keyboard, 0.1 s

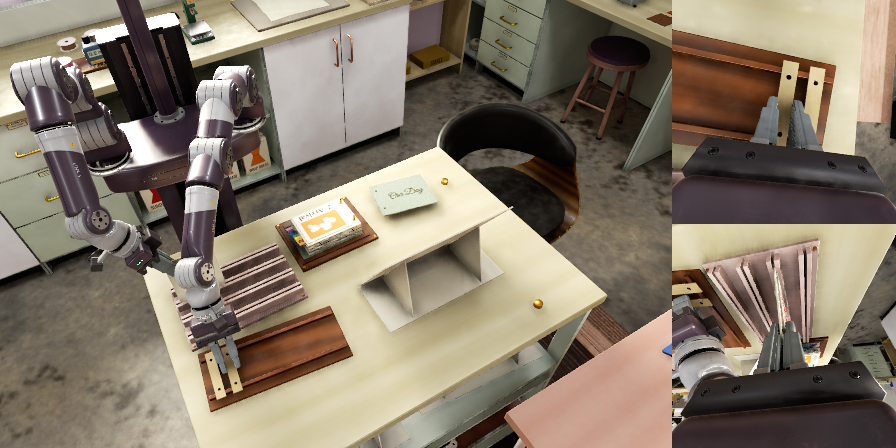R -422 861 686, 42 89 17, -47 5 88, 7. L -290 984 509, 21 85 -48, -92 1 -39, 19. Base. Camera 1011, -4 73 68, 100 6 0

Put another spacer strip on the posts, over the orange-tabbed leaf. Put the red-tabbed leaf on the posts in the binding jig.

R> x7 L> r10 w1 x19
